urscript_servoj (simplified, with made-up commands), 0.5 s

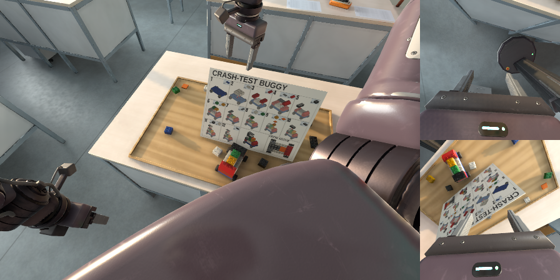R joints 141 48 -141 88 -83 32 16, 502 -373 345, -1 2 -100, 98 20 0, 80. L joints 117 59 -128 136 -70 -1 -57, 329 224 169, 0 0 -100, -63 -78 0, 74. Torso joints 884. Base. Head -30 59. Camera 114 -34 679, 44 -26 -86, -51 -86 0
right: servoj([2.4651, 0.8443, -2.4530, 1.5441, -1.4477, 0.5627, 0.2828])
right: rq_move(70)
left: servoj([2.0386, 1.0351, -2.2302, 2.3700, -1.2283, -0.0150, -0.9976])
left: rq_move(84)
set_torso([0.884])
set_base([0.000, 0.000, 0.0000])
set_head([-0.5305, 1.0279])

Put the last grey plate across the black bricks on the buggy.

right: servoj([2.2450, 0.8126, -2.5387, 1.1574, -1.3462, 0.5840, 0.0914])
left: servoj([2.0390, 1.0357, -2.2302, 2.3715, -1.2288, -0.0153, -0.9969])
set_base([0.000, 0.000, -0.0001])
